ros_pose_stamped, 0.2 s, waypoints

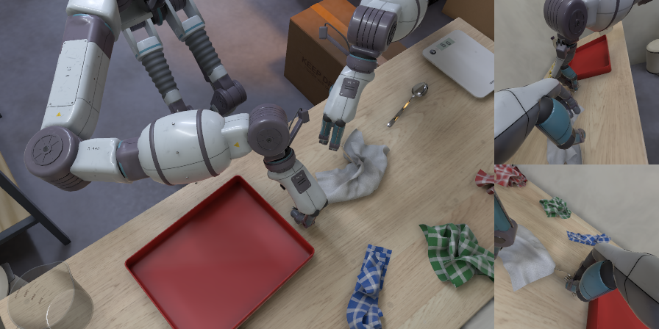R 808 -132 875, -4 0 -100, 100 4 -4, 0, tips 37 53 151, 29 66 155, 6 56 150. L 708 38 939, 0 0 -100, -58 81 0, 36, tips 21 -30 153, 30 -86 155, 6 -86 154. Base. Camera 1069 -467 1790, -41 29 -87, 58 82 0
right_pose: {position: {x: 0.8082, y: -0.1315, z: 0.8749}, orientation: {x: -0.692, y: -0.722, z: 0.016, w: 0.014}}
right_gripper: {position: 0.0000}
right_thumb: {thumb_x: 0.0375, thumb_y: 0.0530, thumb_z: 0.1512}
right_index: {index_x: 0.0287, index_y: 0.0657, index_z: 0.1549}
right_middle: {middle_x: 0.0063, middle_y: 0.0558, middle_z: 0.1496}
left_pose: {position: {x: 0.7076, y: 0.0375, z: 0.9395}, orientation: {x: -0.306, y: 0.952, z: 0.002, w: 0.003}}
left_gripper: {position: 0.0356}
left_thumb: {thumb_x: 0.0215, thumb_y: -0.0303, thumb_z: 0.1528}
left_index: {index_x: 0.0300, index_y: -0.0864, index_z: 0.1545}
left_middle: {middle_x: 0.0061, middle_y: -0.0863, middle_z: 0.1542}
base: {forward: 0.0000, left: 0.0000, turn_left: 0.000}

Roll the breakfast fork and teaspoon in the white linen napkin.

right_pose: {position: {x: 0.8082, y: -0.1313, z: 0.8751}, orientation: {x: -0.691, y: -0.722, z: 0.015, w: 0.015}}
right_thumb: {thumb_x: 0.0216, thumb_y: 0.0741, thumb_z: 0.1422}
right_index: {index_x: 0.0286, index_y: 0.0402, index_z: 0.1422}
right_middle: {middle_x: 0.0060, middle_y: 0.0561, middle_z: 0.1496}
left_pose: {position: {x: 0.6992, y: 0.0181, z: 0.9396}, orientation: {x: -0.284, y: 0.959, z: -0.001, w: 0.000}}
left_gripper: {position: 0.0354}
left_thumb: {thumb_x: 0.0217, thumb_y: -0.0302, thumb_z: 0.1528}
left_middle: {middle_x: 0.0061, middle_y: -0.0864, middle_z: 0.1541}
